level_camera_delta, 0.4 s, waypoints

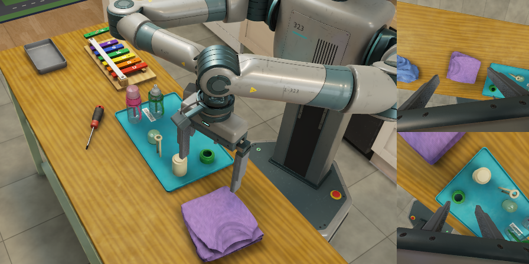R 58 906 884, 0 100 1, -93 -1 37, 66. L 53 699 583, 0 100 0, -77 0 63, 128. Camera 1002, 3 71 70, 100 -4 0

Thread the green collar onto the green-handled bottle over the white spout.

R512532486499495500500 L500500500500500500500
